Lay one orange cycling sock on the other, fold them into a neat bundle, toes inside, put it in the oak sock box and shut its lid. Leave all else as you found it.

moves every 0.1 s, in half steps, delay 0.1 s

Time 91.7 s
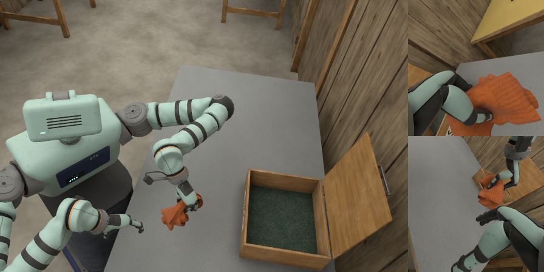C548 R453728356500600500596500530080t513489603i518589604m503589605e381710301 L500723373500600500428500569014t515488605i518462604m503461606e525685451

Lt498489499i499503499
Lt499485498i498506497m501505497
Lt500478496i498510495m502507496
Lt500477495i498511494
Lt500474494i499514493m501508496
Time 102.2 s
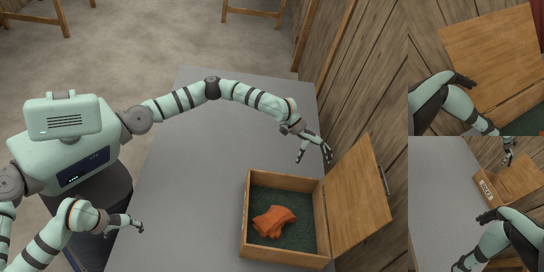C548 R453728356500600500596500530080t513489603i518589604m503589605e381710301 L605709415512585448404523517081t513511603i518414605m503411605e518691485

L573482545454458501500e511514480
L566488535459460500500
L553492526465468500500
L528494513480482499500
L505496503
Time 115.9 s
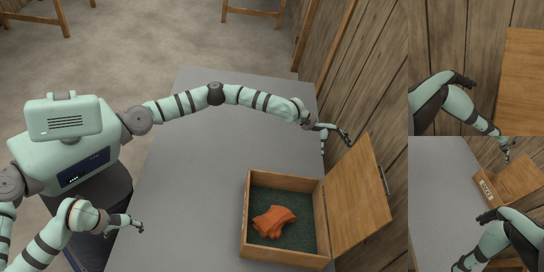C548 R453728356500600500596500530080t513489603i518589604m503589605e381710301 L626704425536557426407519469081t513511603i518414605m503411605e521695481

L512508460t500488501i500509500m500513500
L510506459501500502500t499489500m500513500
L508504461501500502500t499488500i500508499m500512500
L506502460t499488500i500510499m500512500
L503502462t500494500i500510500m500505500
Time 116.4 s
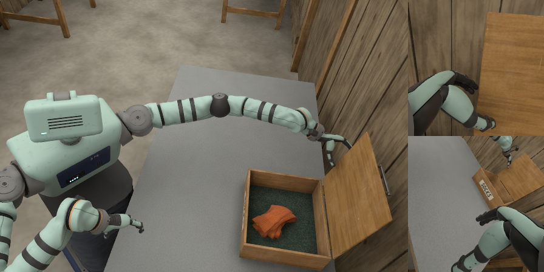C548 R453728356500600500596500530080t513489603i518589604m503589605e381710301 L630707414534558426406517469056t513496604i518426605m504427605e525698470

L498500465t500495500i500505500m500505500
L486492480499502498500t500496500i500503500m500503500
L472484497498506491500t500493500i500504500
L461482507497508487500t500499500i500501500
L456480510496510484500t501496500i500503500m500502500
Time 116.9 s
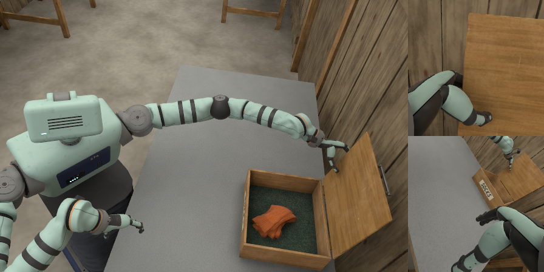C548 R453728356500600500596500530080t513489603i518589604m503589605e381710301 L629707408535557425406519471041t512488604i517435605m504434605e526699468

L456478510496512483500t500501500i500499500m500500501
L456480512497514481500m500499500
L455484514497516479500t500501500m500499500
L455484516499518477500i501499500
L446486520500522475500
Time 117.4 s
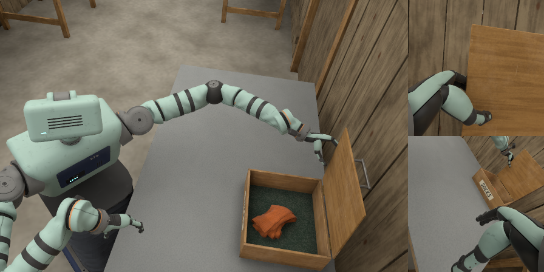C548 R453728356500600500596500530080t513489603i518589604m503589605e381710301 L617702412535547419409537483040t513487605i517434605m504434605e520695484

L433488521502526474500e471482549
L421492518507530473500e465466543
L414496516511532474500i500501500
L410502515514532475500
L409508510518532476500
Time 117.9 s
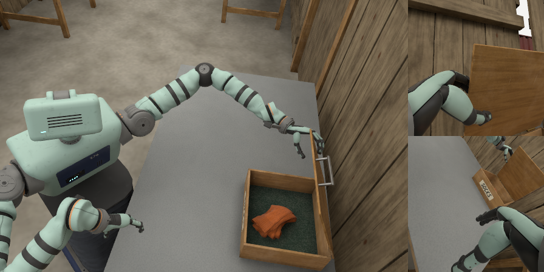C548 R453728356500600500596500530080t513489603i518589604m503589605e381710301 L598700416524546414420559509040t513487605i518434605m504434605e510684495

L412518507520528476500
L419530505521524474500
L427540505517518471500
L436552507512512468500
L447552505508508469500t500498500
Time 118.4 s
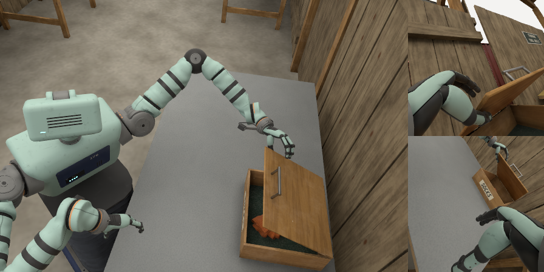C548 R453728356500600500596500530080t513489603i518589604m503589605e381710301 L577708418518555418439571535041t512488605i518435605m504434605e501670497

L458548502506506475500
L469542501507504479500t501498500
L475536502506504483500t501498500
L479530501506502485500
L484524500503502486500t501498500
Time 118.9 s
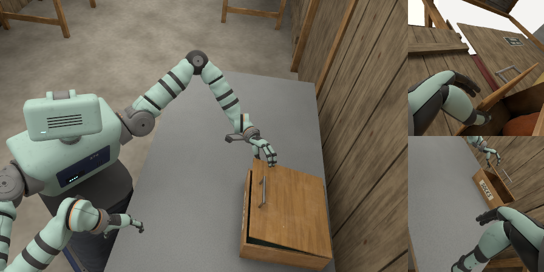C548 R453728356500600500596500530080t513489603i518589604m503589605e381710301 L567723419527555421460581543040t512487605i518435605m504434605e502673498

L485522501503502488500
L485522501505500489500
L488514507504500493500t501498500
L490504514
L491496518
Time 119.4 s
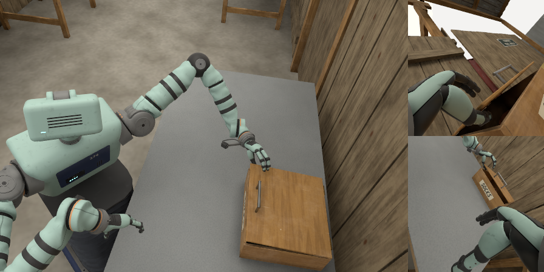C548 R453728356500600500596500530080t513489603i518589604m503589605e381710301 L564729419532554422468583545040t513487605i518435605m504434605e503675499

L493494521t501498500
L494496523
L494496523
L495494528
L494492533
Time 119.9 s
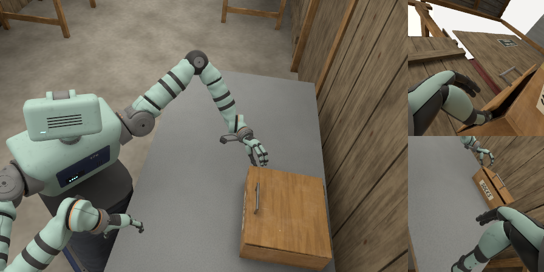C548 R453728356500600500596500530080t513489603i518589604m503589605e381710301 L563729426532554422468583545039t513486605i518435605m504434605e502673499

L494494525t499500500
Lt499501500
L498496501
hold
Lt500501500
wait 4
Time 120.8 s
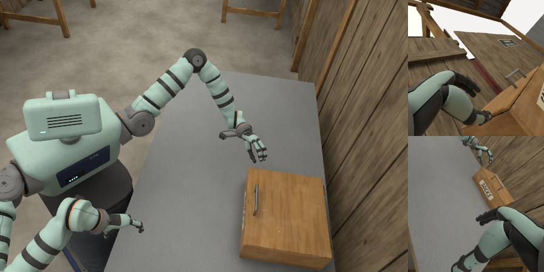C548 R453728356500600500596500530080t513489603i518589604m503589605e381710301 L563728430532555422468583545039t513487605i518435605m504434605e500671499

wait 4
L493480519t500503500i499497500m500497500
L490460539t500509500i499491500m500491500
L488444547t500514500i500486500m500486500
L489434545t500518500i500483500m500483500
L494438533t500517499i500484499m500484500
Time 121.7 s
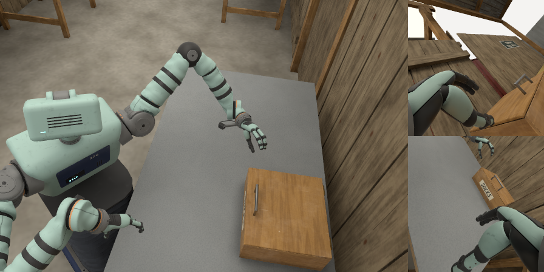C548 R453728356500600500596500530080t513489603i518589604m503589605e381710301 L561719438532555423468583546059t512496605i518424606m503424606e495664498

L495450521
L497470512
L497488503
hold
hold
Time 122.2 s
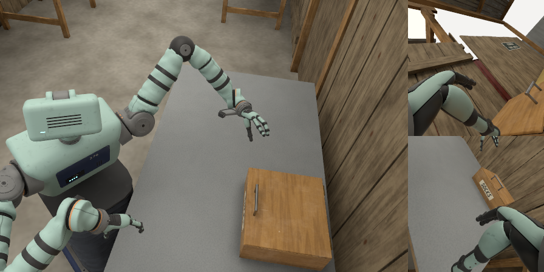C548 R453728356500600500596500530080t513489603i518589604m503589605e381710301 L561711443532555422468583546081t512510603i518412605m503411606e489658497

hold
hold
hold
hold
hold
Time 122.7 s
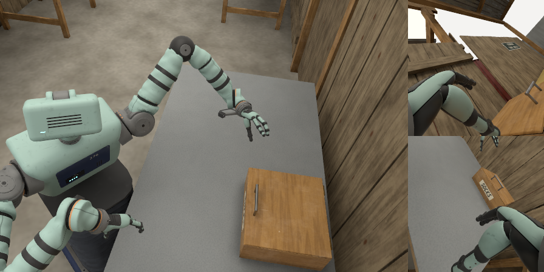C548 R453728356500600500596500530080t513489603i518589604m503589605e381710301 L561711443532554422468583545081t512510603i518412605m503411606e489658497

hold
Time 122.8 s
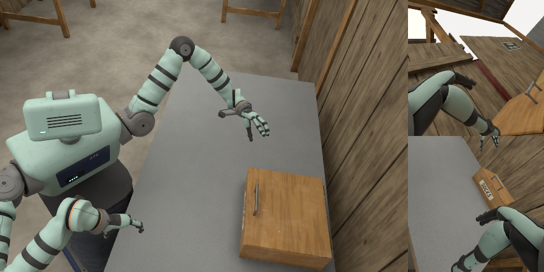C548 R453728356500600500596500530080t513489603i518589604m503589605e381710301 L561711443532554422468583545081t512510603i518412605m503411606e489658497

hold
hold
hold
hold
hold
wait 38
done
